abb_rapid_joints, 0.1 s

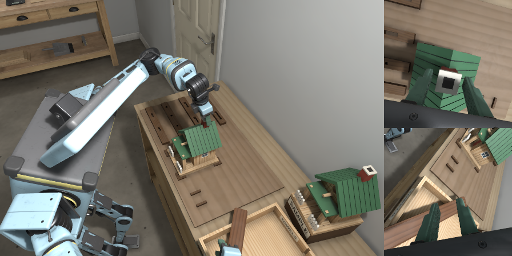R joints 116 54 -87 71 -44 86 -152, 559 -287 1070, -8 73 -68, 21 68 71, 28. L joints 135 45 -95 100 -86 95 78, 533 254 1101, 19 9 -98, 41 -91 -1, 50. Torso joints 434. Base. Camera 470 -570 1923, 0 68 -73, 100 -1 0
T_ROB_R: MoveAbsJ [116.3,53.9,-86.9,71.4,-43.7,85.6,-151.9], vmax, fine, tool0;
T_ROB_R: g_MoveTo 27.6;
T_ROB_L: MoveAbsJ [134.5,45.1,-95.2,99.6,-85.9,95.0,77.7], vmax, fine, tool0;
T_ROB_L: g_MoveTo 49.7;
Set_torso [434.3];
Set_base [0.0,0.0,0.0];

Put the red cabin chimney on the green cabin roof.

T_ROB_R: MoveAbsJ [116.3,53.9,-86.9,71.5,-43.7,85.6,-151.9], vmax, fine, tool0;
T_ROB_L: MoveAbsJ [135.4,44.8,-94.6,99.4,-85.1,96.1,77.7], vmax, fine, tool0;
